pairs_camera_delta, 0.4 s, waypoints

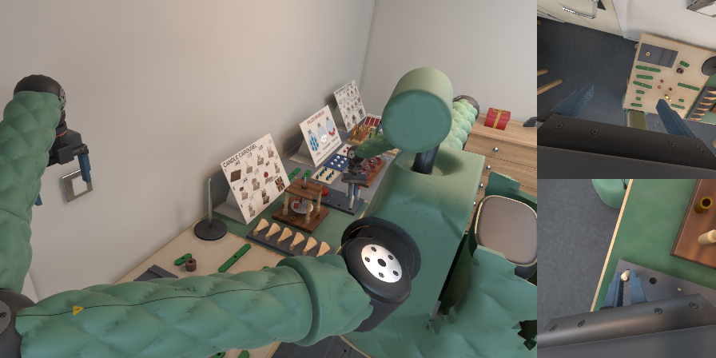R 400 89 1825, -6 99 14, -100 -6 -2, 12. L -462 19 858, -6 86 50, 52 -40 76, 110. Base. Camera 1051, 6 -86 -50

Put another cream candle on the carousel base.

R: position x=-28 y=-83 z=-51 rotation rx=+0.3 ry=-4.5 rz=-2.8 grip=-12 | L: position x=+0 y=+0 z=-1 | base forward=+0 left=+0 turn_left=+0.0
